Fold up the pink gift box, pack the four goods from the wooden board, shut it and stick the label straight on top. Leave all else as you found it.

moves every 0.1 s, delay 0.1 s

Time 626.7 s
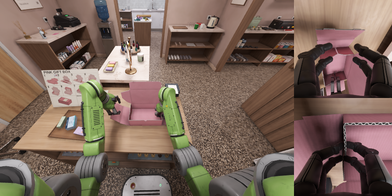C547 R522656356500598518400500498000t518498644i518512646m482507643r482493644e538623274 L444631353515592536499464593049t518532646i518468647m482467647r482533647e442617267

L474504508509542513500e489498507
L474504508510543513500e488500508
L475504508511542512500e488499508
L475504508512541512500
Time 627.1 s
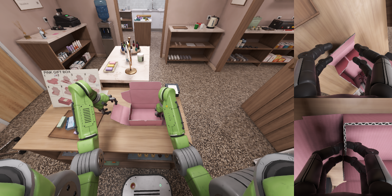C547 R522656356500598518400500498000t518498644i518512646m482507643r482493644e538623274 L433633356521591536561459568049t518532646i518468647m482467647r482533647e438617271

L476504508512538512500
L479504506511533511500
L485502504508524508500
L491501502505516505500
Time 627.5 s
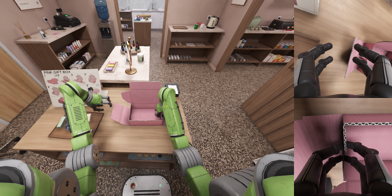C547 R522657356500598518400500498000t518498644i518512646m482507643r482493644e538623274 L423636360527589537592465516049t518532646i518468647m482467647r482533647e433615273

L496500501503508503500
hold
hold
hold
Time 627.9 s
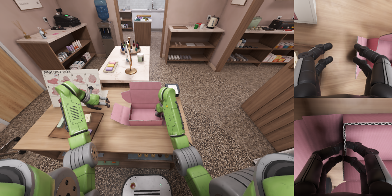C547 R522657356500598518400500498000t518498644i518512646m482507643r482493644e538623274 L420636361529588537595469501049t518532646i518468647m482467647r482533647e431614274

hold
L501499499
hold
L501499499
L501499499
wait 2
L501512499500500498500
L502526500500500496500
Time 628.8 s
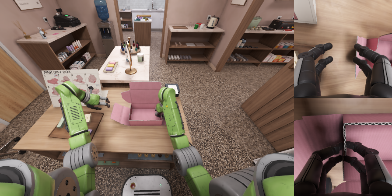C547 R522657356500598518400500498000t518498644i518512646m482507643r482493644e538623274 L420636361528588538595469501049t518532646i518468647m482467647r482533647e431614274

L502531500500500496500
L503528500500500496500
L514517499501500496500
L526505499501500497500
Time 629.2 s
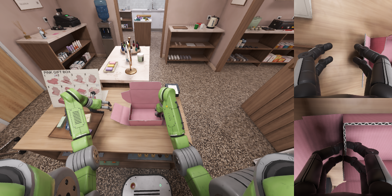C547 R522657356500598518400500498000t518498644i518512646m482507643r482493644e538623274 L421648361534587537593463501049t518532646i518468647m482467647r482533647e431620272

L530493499500500498500
L528484500500500497500
L527481500500500497500
L527482500500500497500
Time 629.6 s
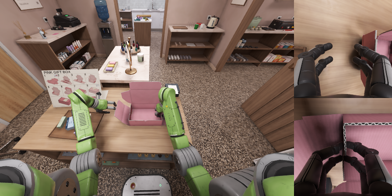C547 R522657356500598518400500498000t518498644i518512646m482507643r482493644e538623274 L432646361537585538591460501049t518532646i518468647m482467647r482532647e435621271

L532483500500500496500
L538486500500500495500e508506501
Re500502502 L543491500500500496500e510509501
L544496500
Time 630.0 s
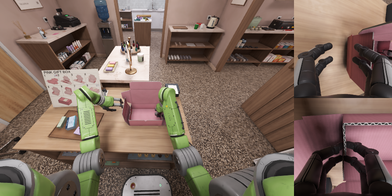C547 R522656356500598518400500498000t518498644i518512646m482506643r482493644e538623274 L446639361542583538589455501049t518532646i518468647m482467647r482532647e438621271

L539502501501500499500
L532508502502499500500r500503500
L524513503502499500500
L517518504503499500500r500507501
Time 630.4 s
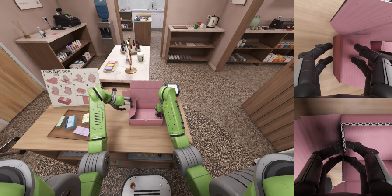C547 R522655356500598518400500498000t518498644i518512646m482506643r482493644e538622274 L461638362543582538588453501049t518532646i518468647m482467647r482528646e443623270

L511518504506498504500r500508501
L506514504508496508500
L502508502506497507500r500504501
hold
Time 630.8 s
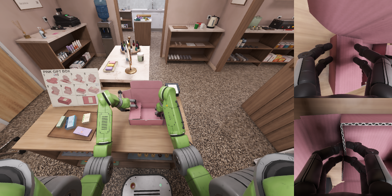C547 R522655356500598518400500498000t518498644i518512646m482506643r482493644e538622274 L468645364537581546591458501049t518532646i518468647m482467647r482535646e446630267

Lr500500501
Lr500498501
hold
Lr500496500
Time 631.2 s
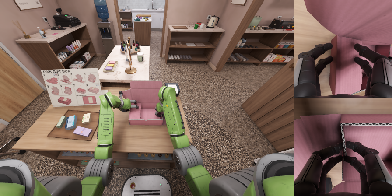C547 R522655356500598518400500498000t518498644i518512646m482506643r482493644e538622275 L468645364534581548592461501049t518532646i518468647m482467647r482537647e446630266

L501501500501499501500t500498500i500503500m500503500r500497500
L502506502502499506500t500495501i500506500m500505500r500494500
L504512504503499512500t500495501m500505500
R500503500 L503515503504499514500t500495500i500506500m500506500r500499500
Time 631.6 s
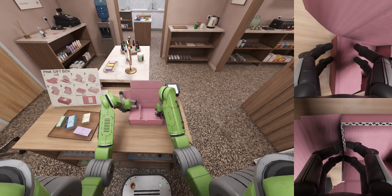C547 R522655356500598518400500498000t518498644i518512646m482506643r482493644e538622275 L468646365531581549593464501044t518530647i518470647m482469647r482536647e446630265

L501515501503499514500t500494500i500506500m500501500
L500515500502499514500t500493500i500506500
L500515499502499514500t500494500i500506500
L499513499502500514500t500494500i500502500
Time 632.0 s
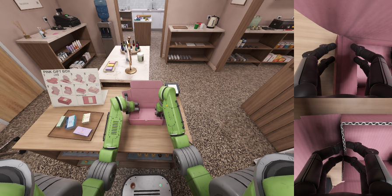C547 R522655356500598518400500498000t518498644i518512645m482506643r482493644e538622275 L468652366514584553599483501030t518523647i518477647m482472647r482536647e449632263

L499512499501500513500t500495498i500508497m500509498r500491498
L498509499500500508500t500487495i500520492m500521493r500479495
L497505500t500481491i500530486m500531488r500469490
L496503500t500481491i500530485m500526488r500473490
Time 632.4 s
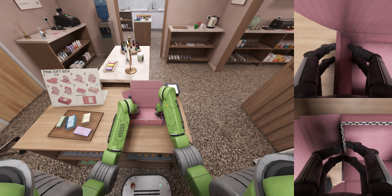C547 R522655356500598518400500498000t518498644i518512645m482506643r482493644e537622275 L468657366500583555600499501020t519517646i518481646m482480645r482527645e450633262

L498500499t500481491i500527487m500521491r500481492
L498498499t500482492i500522490m500516494r500487495
L498498499i500521491m500515494
hold
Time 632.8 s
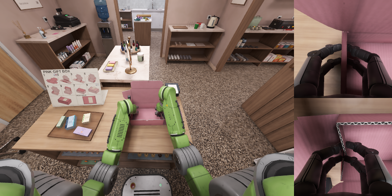C547 R522655356500598518400500498000t518498644i518512645m482506643r482492644e538622275 L466657366500584555600500501003t518511644i518492642m482491642r482511641e450633261

Lm500515493r500486494
hold
hold
hold
Lr500485492
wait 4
L499499499
hold
L499499500
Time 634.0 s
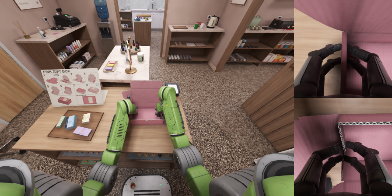C547 R522655356500598518400500498000t518498644i518512645m482506643r482492644e538622275 L466657366500584555600500501003t518511645i518491643m482491642r482511641e450633261

Lt500488495i500513496m500507498r500492496
Li500513495m500508497r500491495
L500499499501500501500t500487494i500516493m500510496r500489494
L500499497506500503500t500492497i500507498m500502500r500496498
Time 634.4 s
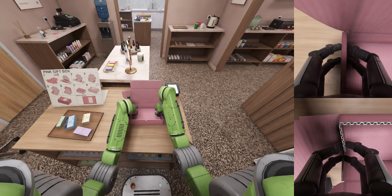C547 R522655356500598518400500498000t518498644i518512645m482506643r482492644e538622275 L466657366500584555600500501004t518511645i518491644m482491643r482511642e450633261

L500499496512500504500t500494497i500505498m500499500r500499499
L500499495516500503500i500505499m500499501r500500499
L501500496517501502500i500507497
L501504496515501501500i500508497m500502500r500498500
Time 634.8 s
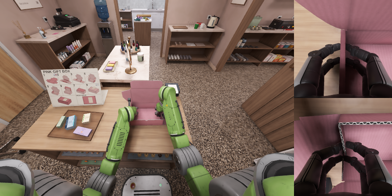C547 R522655356500598518400500498000t518498644i518512645m482506643r482493644e538622275 L466657365496572569600505501006t518510645i518489646m482489644r482512641e449636253

L501507496512501500500t500492497i500512495m500506498r500496499
L501509498508501500500t500493498i500513495
L501516498t500494499m500505499r500497500
L501522498t500494498i500514494m500507497r500501502
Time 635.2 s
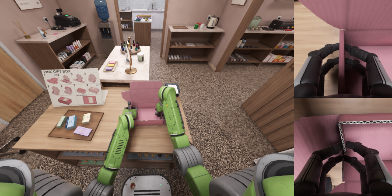C547 R522655356500598518400500498000t518498644i518512645m482506643r482493643e538622275 L466657365497563577600505500005t518509645i518488646m482489644r482511641e447639247

L500525498i500514494
L500525498m500507497
hold
hold
